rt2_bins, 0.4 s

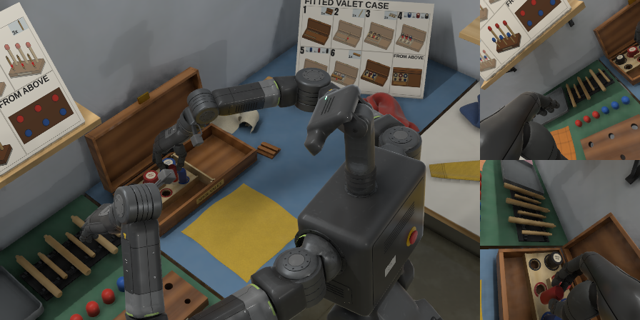R 601 -11 128, -1 -1 -100, 78 62 -1, 16, tips 15 30 124, 24 61 126, 6 61 126, -10 43 56, -22 41 51. L 380 388 356, 0 0 -100, -100 0 0, 96, tips 15 12 123, 21 -106 124, 4 -106 125, -13 -107 122, -28 -104 102. Base. Camera -424 986 1496, 45 -57 -69, -81 -58 -5

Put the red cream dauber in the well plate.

0 144 140 106 128 129 126 250 128 128 128 128 128 128 128 128 128 128 128 128 128 128 128 128 128 128 128 128 128 0 128 128 128 128 128 128 128 128 128 128 128 128 128 128 128 128 128 128
